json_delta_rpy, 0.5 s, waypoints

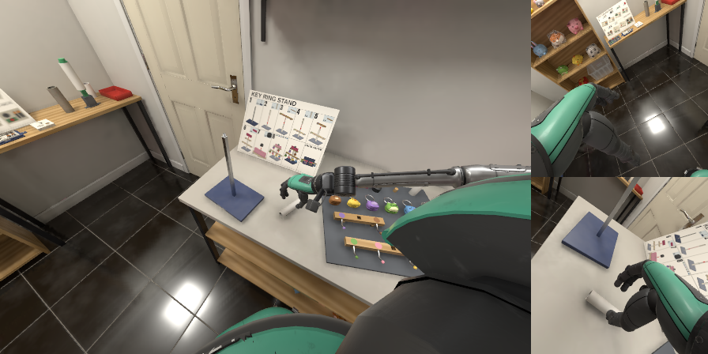R 396 -288 879, 11 3 -99, 93 35 11, 42, tips 15 18 124, 23 76 125, 6 75 125, -10 40 66, -22 39 59. L 253 463 1276, 11 -17 -98, -82 -57 1, 96, tips 15 12 123, 21 -106 124, 4 -106 125, -13 -107 122, -28 -104 102. Base. Head -25 43. Camera 98 -35 1378, 63 -31 -71, -42 -91 2

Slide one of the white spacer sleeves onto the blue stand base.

{"right": {"position": {"x": 7.7, "y": 12.4, "z": -3.4}, "rotation": {"roll": -2.3, "pitch": 6.0, "yaw": -6.9}, "grip": 0.43, "thumb": {"thumb_x": 0.3, "thumb_y": -0.6, "thumb_z": 0.0}, "index": {"index_x": -0.1, "index_y": -0.5, "index_z": 0.0}, "middle": {"middle_x": 0.0, "middle_y": 0.4, "middle_z": 0.0}, "ring": {"ring_x": -0.1, "ring_y": 0.0, "ring_z": -0.6}, "little": {"little_x": 0.2, "little_y": 0.1, "little_z": -0.3}}, "left": {"position": {"x": -0.1, "y": -0.1, "z": 0.0}}, "head": {"pan": -0.1, "tilt": -0.1}}
